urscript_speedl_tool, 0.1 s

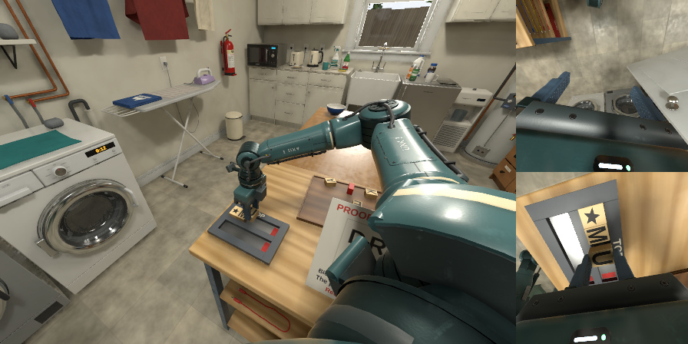R -20 468 430, 0 100 0, 49 0 87, 39. L -458 143 52, 0 100 0, -77 0 -64, 110. Base. Head -40 36. Camera 531, 0 59 81, 100 0 0

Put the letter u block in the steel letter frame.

speedl(in_tool([0.000, 0.000, 0.025, 0.00, 0.00, 0.00]), a=5) # right
rq_move(254) # right
speedl(in_tool([0.000, 0.000, 0.000, 0.00, 0.00, 0.00]), a=5) # left
rq_move(0) # left
set_base([0.000, 0.000, 0.00])
set_head([0.00, 0.00])
